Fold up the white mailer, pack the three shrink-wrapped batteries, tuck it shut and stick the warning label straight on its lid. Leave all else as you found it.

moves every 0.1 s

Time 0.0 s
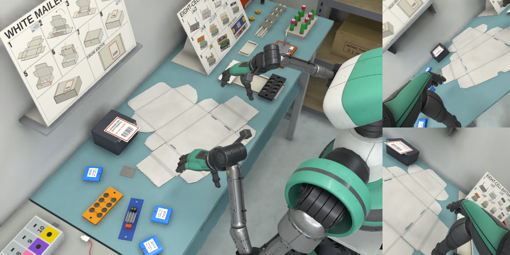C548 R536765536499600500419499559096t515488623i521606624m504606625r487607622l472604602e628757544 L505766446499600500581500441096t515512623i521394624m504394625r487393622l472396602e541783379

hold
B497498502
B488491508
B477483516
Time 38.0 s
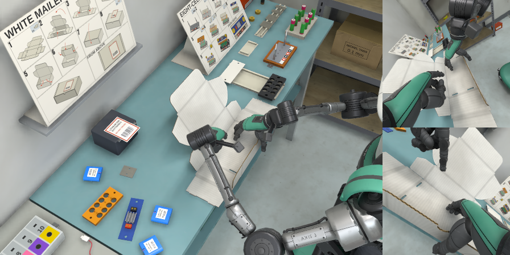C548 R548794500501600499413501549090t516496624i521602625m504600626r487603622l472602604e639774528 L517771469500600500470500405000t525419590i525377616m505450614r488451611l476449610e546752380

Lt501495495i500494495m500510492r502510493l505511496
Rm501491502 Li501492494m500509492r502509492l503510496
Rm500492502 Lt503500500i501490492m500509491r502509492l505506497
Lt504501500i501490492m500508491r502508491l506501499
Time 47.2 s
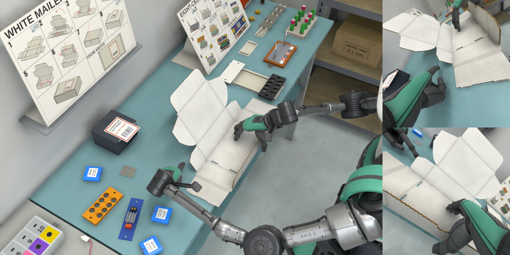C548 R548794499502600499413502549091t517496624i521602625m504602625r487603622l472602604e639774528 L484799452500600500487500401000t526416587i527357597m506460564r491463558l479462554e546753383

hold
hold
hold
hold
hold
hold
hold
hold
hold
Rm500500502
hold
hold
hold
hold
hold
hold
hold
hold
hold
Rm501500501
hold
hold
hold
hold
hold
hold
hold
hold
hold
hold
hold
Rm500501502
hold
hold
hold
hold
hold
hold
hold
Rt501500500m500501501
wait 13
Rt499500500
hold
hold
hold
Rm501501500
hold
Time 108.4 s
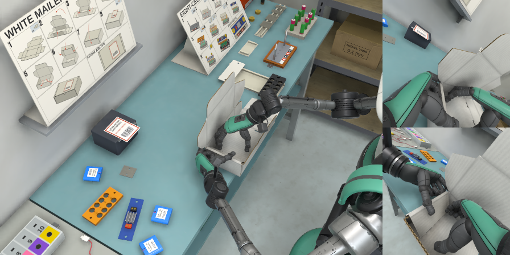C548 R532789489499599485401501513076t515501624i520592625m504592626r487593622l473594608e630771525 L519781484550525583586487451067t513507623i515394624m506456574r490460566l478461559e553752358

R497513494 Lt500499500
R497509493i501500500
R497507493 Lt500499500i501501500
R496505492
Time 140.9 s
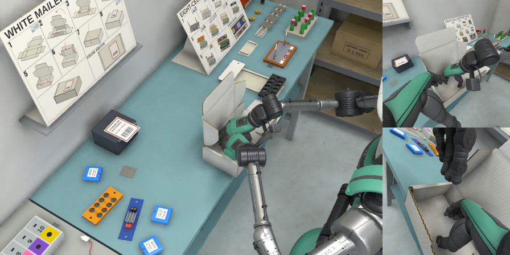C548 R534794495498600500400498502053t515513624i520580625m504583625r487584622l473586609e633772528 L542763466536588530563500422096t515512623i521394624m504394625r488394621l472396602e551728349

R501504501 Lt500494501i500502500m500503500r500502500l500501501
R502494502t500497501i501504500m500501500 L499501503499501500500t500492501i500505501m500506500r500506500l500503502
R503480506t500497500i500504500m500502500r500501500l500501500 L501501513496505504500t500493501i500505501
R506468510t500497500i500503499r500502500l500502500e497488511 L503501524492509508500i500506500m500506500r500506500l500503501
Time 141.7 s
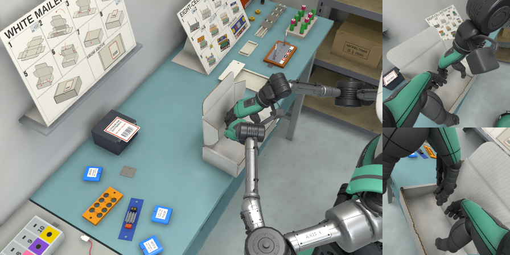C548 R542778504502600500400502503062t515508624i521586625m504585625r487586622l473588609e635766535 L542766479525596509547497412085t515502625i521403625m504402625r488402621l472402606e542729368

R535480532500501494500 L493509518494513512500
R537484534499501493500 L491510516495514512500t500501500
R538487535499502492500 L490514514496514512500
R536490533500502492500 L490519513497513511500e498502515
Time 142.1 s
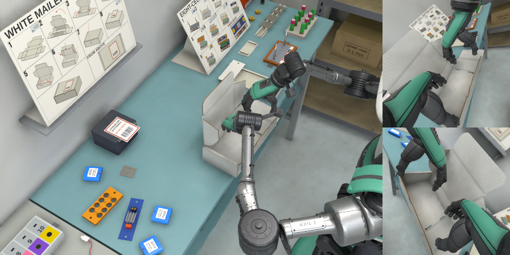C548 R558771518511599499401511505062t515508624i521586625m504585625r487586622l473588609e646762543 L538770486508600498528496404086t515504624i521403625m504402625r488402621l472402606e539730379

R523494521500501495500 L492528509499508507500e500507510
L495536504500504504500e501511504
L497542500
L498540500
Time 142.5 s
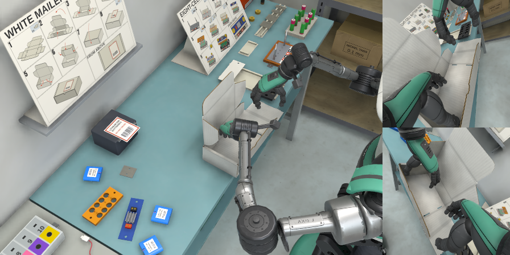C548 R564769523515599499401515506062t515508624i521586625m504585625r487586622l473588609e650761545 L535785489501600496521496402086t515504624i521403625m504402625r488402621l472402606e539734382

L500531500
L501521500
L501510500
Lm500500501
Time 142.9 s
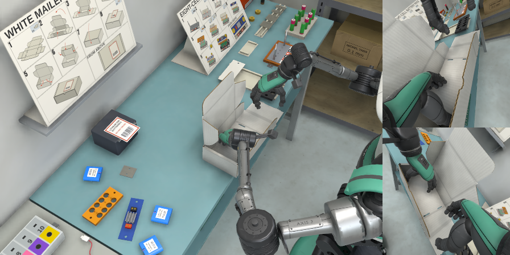C548 R564769523515599499401515506062t515508624i521586625m504585625r487586622l473588609e650760545 L535793489500600498521498402086t515504624i521403625m504403624r488402621l472402606e540738382

hold
hold
hold
Rt500510500i500508500m500492500r500493500l499498500 Lm500499501
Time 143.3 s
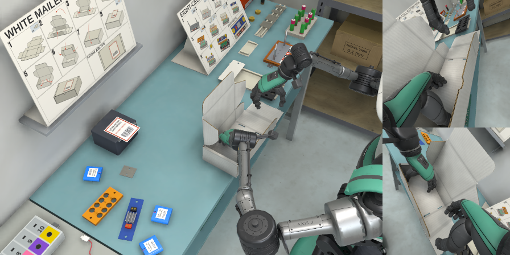C548 R564769523515599499401515506062t515508624i521586625m504585625r487586622l473588609e650761545 L535793489500600498521498402086t515504624i521403625m504404625r488402621l472402606e540738382

Rt499520501m500493502r499490501l498487502
Rt499525499i501514498m500487498r498486498l498487502
Rt502531492i502514497m500487496r499486498l499487501 Lm500498502
Rt505532488i502514497m501487496r500487497l500487500
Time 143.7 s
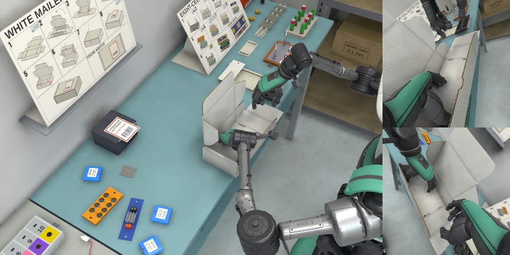C548 R564769523515599499401515506032t516539621i522602624m504570623r486570620l470573611e650761545 L535793489500600499521499402086t515504624i521403625m504404625r488402621l472402606e540738382

Rt506530485i502514496m501487495r501487496l501487499
Rt506526481i502514494m501488494r502488495l502488499
Rt506523480i501513494m500488494r502488495l504489498
Rt505518482i501513493m500489493r502489494l504489497
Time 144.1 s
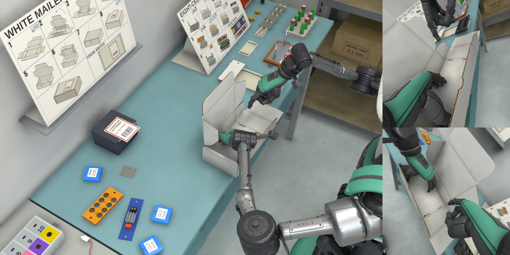C548 R564769523515599499401515506000t523572599i524619617m505555616r488554615l473558609e650761545 L535793489499600499521499402086t515504624i521403625m504404626r488402621l472402606e540738381

Rt504514487i501512493m500489493r501489493l504489496 Lm500497500
Rt502509491i501510493m500490492r501489493l504490496
Rt501505496i501508494m500491492r501490492l504490495
Rt500502497i501507494m500491491r502491492l504490495
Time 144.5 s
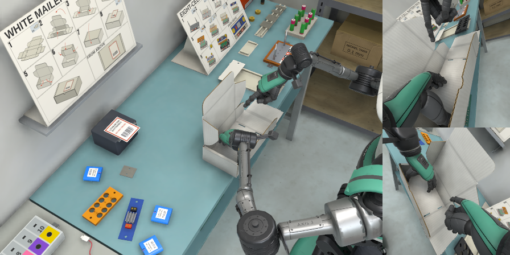C548 R564769523515599499401515506000t527583589i525632609m505542606r489541606l474545604e650761545 L535793489500600499521499402086t515504624i521403625m504403625r488402621l472402606e540738381

Rt503500499i501507494m500492491r502491491l506491494 Lm500497501
R499500501t504500499i501506494m501492491r501492491l507492494
R499501502t504499499i501506494m501493490r501493491l507492494
Rt504499499i500504495m500494490r501493490l507492493
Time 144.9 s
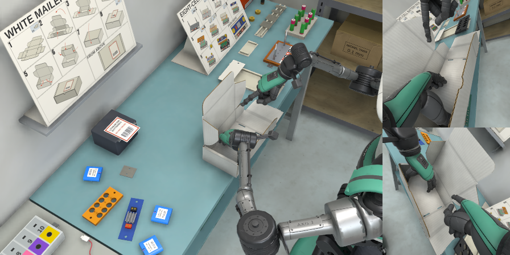C548 R564769524515599499401515506000t531583587i527640601m506532594r491531594l479535598e650760545 L535793489500600499521499402086t515504624i521403625m504403625r488402621l472402606e540738381

Rt503500500i500505494m500495490r501494490l507494493
Rt500500501m500496490r501495490l506496494 Lm500496500
Rt497501500m500498492r501496490l504497495
R504499497500504500500t496500500m500499494r500497492l504499496 L500506499
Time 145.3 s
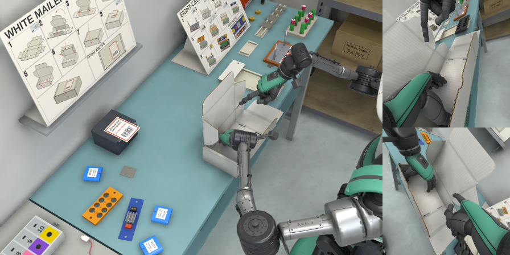C548 R564769523515599499401515506000t531583587i527643597m505528582r492525582l482529591e650761545 L535793489500600499521499402086t515504624i521403625m504403625r488402621l472402606e540738381

R511497492500510501500t496500500m500501495r500499493l504500496 L500507499
R514497490500514501500t497500500m500501496r500500495l503500497 L500508499499500499500
R512497491500514501500m500502496r500501495l504500496 L501510499m499496501
R509498495501511501500m500502496r499501495l504500496 L500510499
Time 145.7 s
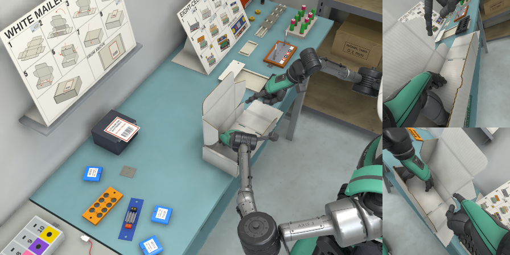C548 R569768519512599497404513525000t527583587i526644597m505530577r492526575l483528587e652762545 L535794489499600501521501402086t515504624i521403625m504403624r488402621l472402606e541738381

R507498499501508501500t499500500r499501496l504500496 Lm500495502
R505499502500506501500m500502496r499501496l503500496
R504499504500504500500m500502497r500501496l504500496e506494505
R499500508m500502497r500502496l503500496e506489509
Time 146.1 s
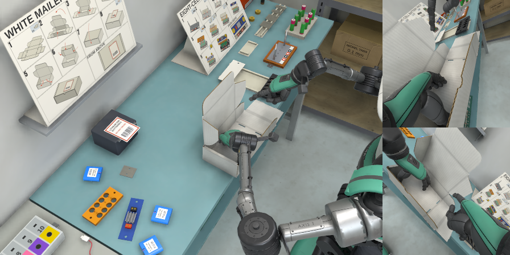C548 R572767520511599497406511532000t526583587i527644597m505532572r492528570l483528583e654761546 L535794489499600501521501402086t515504624i521403625m504404625r488402621l472402606e541738381

R492500515500498500500m500502497r500502496l503500496e504488509 Lm500494502
R486501521499495500500m500502497r499502497l503500496e501492506
R483501526499492500500m500503497r499502497l502500496e500494503 L500510499m500494502
R483502526500491500500m500503497r499502497l502500496e499495502
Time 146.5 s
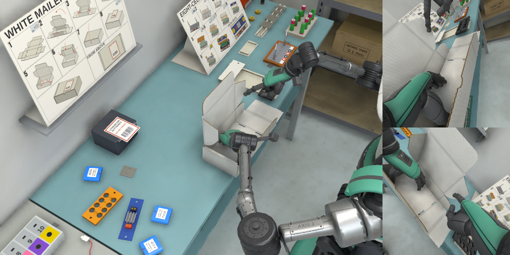C548 R566767529512599497404512524000t526583587i527644597m505535569r491531566l484527579e655757549 L535794489499600501521502402086t515504624i521403625m504404625r488402621l472402606e541739381

R486502523500491500500m500503497r499502497l502500496 Lm500493502
R489502518500493500500m500503497r499502497l501500496
R490502513500496500500m500503497r500503497l501500496 Lm500492502
R492502509l501500496
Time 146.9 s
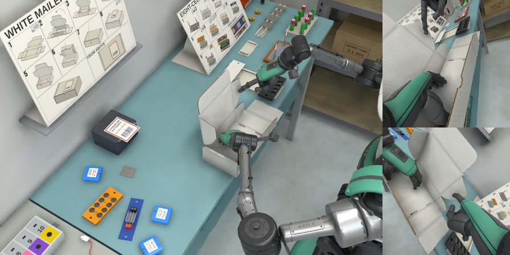C548 R562768535512599498402512515000t526583587i528643597m505539565r491534562l483527574e654756549 L535793489498600502521502402086t515504624i521403625m504404626r488402621l472402606e541738380

R497502509500499500500i498501499r500503498l501501497 Lm500492501
R506502517500495498500i497501498r499503498l501501497
R517502529499489495500i496501498r499503498l501501497
R518503534499485493500i496501498l501501497 Lm500492501
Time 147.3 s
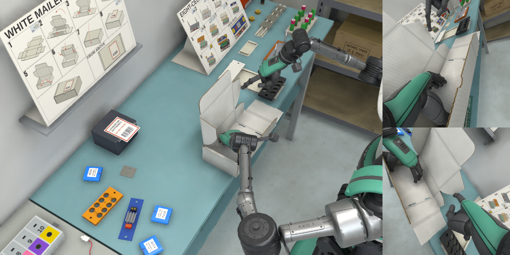C548 R566768541515599499401515507000t526583587i525643596m505540564r490537559l483528571e657754551 L535793489499600502521502402086t515504624i521403625m504404626r488402621l472402606e541738380

R509505530500484493500i498501499l501501497 Lm500491500
R498509524500483493500i502500501l500501497
R491514521500483493500l500501497
R486519519501485494500i503499502l500501497
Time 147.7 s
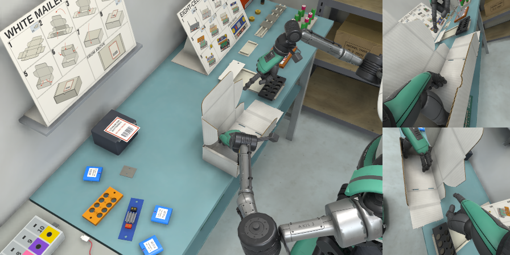C548 R567772553525597505405526480000t526583587i526644596m505540564r490538559l482529567e655752552 L535794489499600501521502402086t515504624i521403625m504403625r488402621l472402606e541739380

R485525516501488496500l501501497 Lm500491501
R482528505501493498500l501501497
R475530489501497499500l501501497
R476525483l500502497 L500510499m500490501
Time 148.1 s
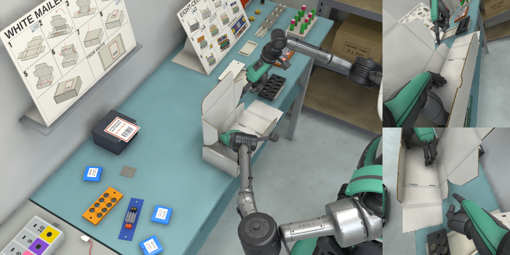C548 R559784553528596508409529472000t526583587i527644597m505540564r490538559l482530564e647753549 L535794489498600501521502402086t515504624i521403625m504403625r488402621l472402606e541738380

R486513490l500502497
Rl500502497
Rl500502497
Rl500502497
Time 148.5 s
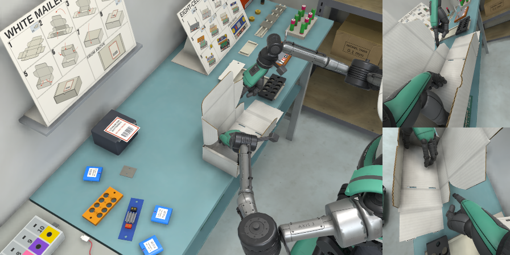C548 R557785551528596509408529472000t526583587i527644597m505540564r490538559l481533560e644755547 L535794489499600501521502402086t515504624i521403625m504403625r488402621l472402606e541738380

R499501501l500502497
Rl500502497 Lm500490501
R498502501
R498502502l500502498
Rl500502498
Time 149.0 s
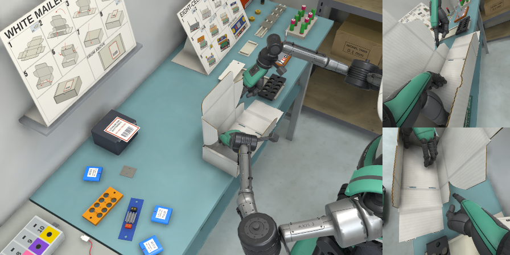C548 R557786551528596509408529472000t526583587i527644597m505540564r490538559l480535557e644755547 L535794489499600501521502402086t515504624i521403625m504403625r488402621l472402606e541738380

hold
Rl499502498 Lm499489501
R500501500
R508502496l500501499 L500510499497500498500
R516502491 L500511499
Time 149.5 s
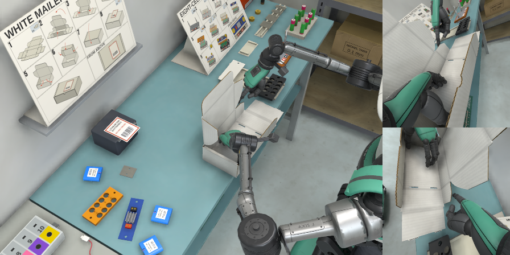C548 R559786550528596509408529472000t526583587i527644597m505540564r490538559l479538554e646755548 L535794489499600502521502402086t515504624i521403625m504403626r488402621l472402606e541739380

R520502487499501500500 L500511500498500498500
R519501485499502500500i500501499 L500511500
R517501484500502499500i501503496 Lm500490500
R515500483500503499500i502503495 Lt500498500i500501500m500492499l500498499
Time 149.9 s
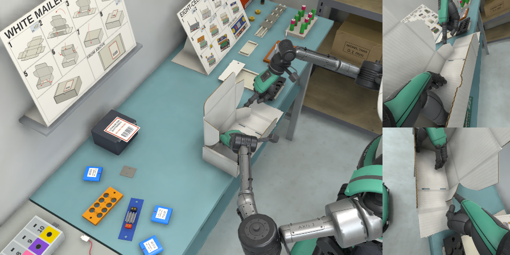C548 R566786544527596508408529475000t526583587i526646594m505540564r490538559l479538554e654757549 L535794489499600503521503402088t515505624i521403625m504400626r488402621l472402606e541739380

R512500480500503499500i503503495 Lt500493501i500503500m500498499l501500500
R507501476499503500500i504503495 Lt500488502i500506501m500501500
R500501475499504500500i505503495 L500511499498500499500t500489502i500504501m500502501
R494500475500504500500i506503495 Lt500491502i500501501m501502501
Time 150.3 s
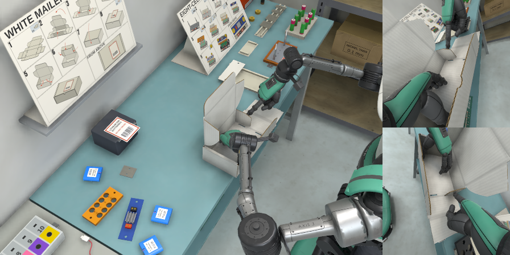C548 R570786533528596506406528481000t526583587i528647593m505540564r490538559l479538554e657759548 L535794489499600502521502402086t515504624i521406626m503401625r488402621l473402606e541739380

R489500477500503499500i505503495 Lt500493501
R485501479500503499500i503503495 Lt500492501
R483501481500504500500i499503494 Lt500487501i500503500m500503501
R482501483500506500500i496504494 Lt500485501i500504500
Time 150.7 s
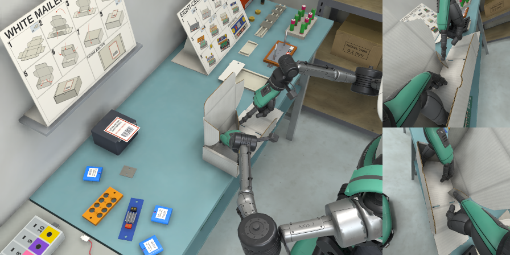C548 R564786524529596505405529487000t526583587i530648591m505540564r490538559l479538554e650761545 L535794489499600502521502402086t515504624i521406626m504400625r488402621l473402606e541739380

R479501488500507500500i493504494
R478501492500508500500i493503494 Lt501488501i500503500
R484501496i494500499 Lt501492501i500501500m501502500
R493500499i497498503 L500511498t501496501i500499500
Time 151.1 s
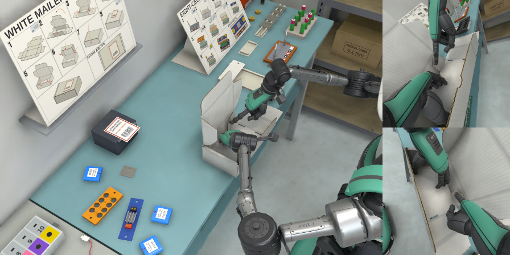C548 R557785520529596502404529494000t526583587i523648591m505540564r490538559l479538554e643762542 L535794489499600501521501402082t515500625i521408626m503400625r488402621l473402606e541739380

R501494505500495500500i501500500 Lt500498501i500498500
R508486509500490500500i506501498 Lt500499501i500498500m501501501
R515479509499491499500i510502496 Lt501500500i500497500
R520477507500495498500i511503495
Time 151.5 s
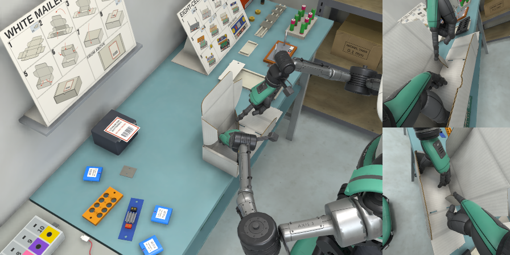C548 R562779523529596505406529484000t526583587i530647592m505540564r490538559l479538554e644760544 L535794489499600501521501402082t515501625i521406626m504401625r488402621l473402606e541739380

R527475509501498496500i502501498e512486513 Lt500496500i500500499m500501501
R533476511501500494500i496499501e519478519 Lt500494501i500502500m500501501
R541485513500500494500i493495507e531480519 Lt500495501
R548495513500499495500 Lt500497500i500499500
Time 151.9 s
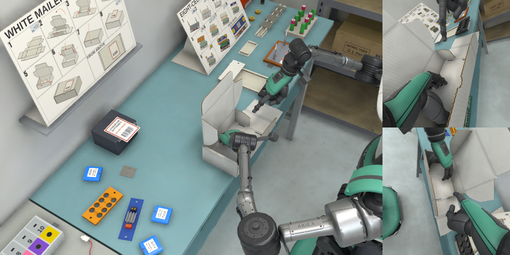C548 R578771527535594507408535483000t526583587i528646594m505540564r490538559l479538554e653752551 L535794489499600501521501402082t515501625i521407626m504401625r488402621l473402606e541739380

R552502510500498496500i498497504 Lt500499500m500501500
R551506505500498497500 Li500498500
R538517494 Lt501500500
R522527483500499498500 Li500499500m501500501
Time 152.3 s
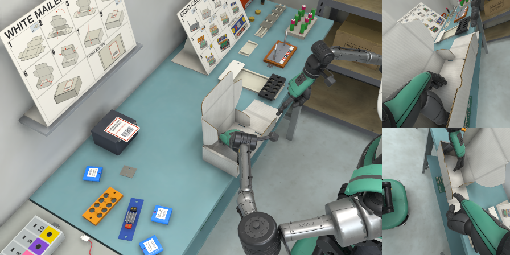C548 R596776527537593508409538481000t526583587i527644596m505540564r490538559l479538554e674748554 L535794489499600501521501402083t514501625i521405626m503401624r488402621l473402606e541739381

R509529482
R501524487 Lt501501500i500499500
R493514499 Lm500500501
R486505510
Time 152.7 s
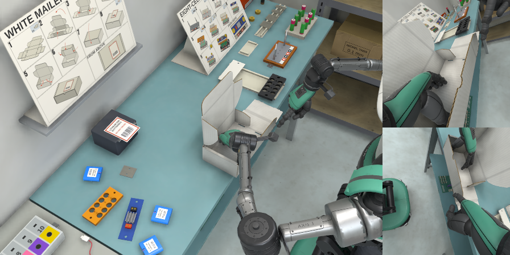C548 R596784523538592508410539481000t526583587i527644596m505540564r490538559l479538554e677750553 L535794489499600501521501402084t515501625i521404626m504401625r488402621l473402606e541739381

R481499513500500499500
R478497512500500498500
R476496509501500497500
R476497506501501497500
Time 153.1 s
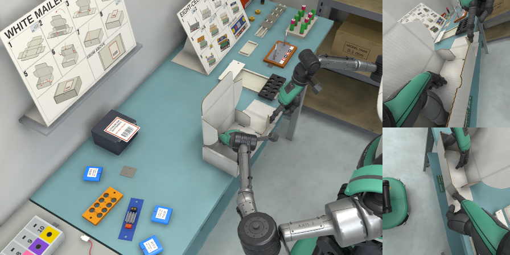C548 R588782528541591509411542481000t526583587i528642598m505540564r490538559l479538554e667753552 L535794489499600501521502402084t514501625i521404626m504402625r488402621l473402606e541739381

R475497499501501497500i497502498
R475497494501500498500i496503497
R478497488501500498500i496503497 Li500499500
R482497484501500497500i498504496e473497496
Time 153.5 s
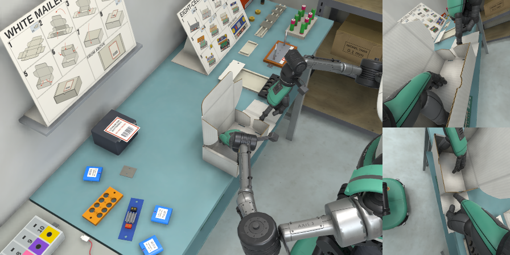C548 R579781525545589509413546482000t526583587i523644596m505540564r490538559l479538554e654755550 L535794489499600501521502402084t514502625i521404626m504402625r488402621l473402606e541739380

R485497480501500495500i502503496e474491498
R487496479501500495500i506503495e475489498
R491497479501501496500i509503495e480489499
R496498480501502496500i511503495e484489500
